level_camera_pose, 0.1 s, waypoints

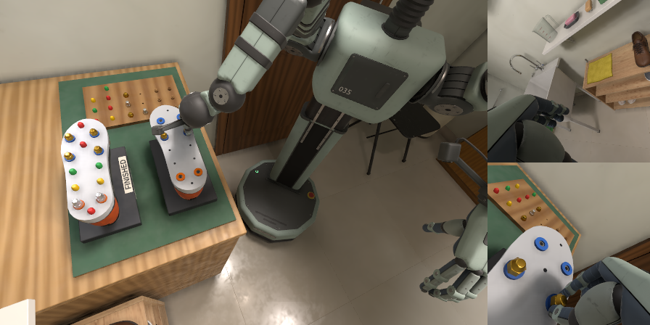R -73 547 432, 0 100 -1, -25 1 97, 4, tips 13 28 104, 13 52 106, 6 37 53, -8 36 47. L 350 358 76, 0 100 0, 38 0 92, 81, tips 13 10 103, 18 -89 104, 3 -89 105, -11 -90 102. Base. Camera 737, 13 84 52, 99 -15 0
R482637358500600499475501597004t500500500i500500500m500500500r500500500 L588589269500600500538500592081t500500500i500500500m500500500r500500500 B500500500

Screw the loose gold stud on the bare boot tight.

R482637358500600500500500600000t502512496i502486495m500500501 L587589269500600500538500592081
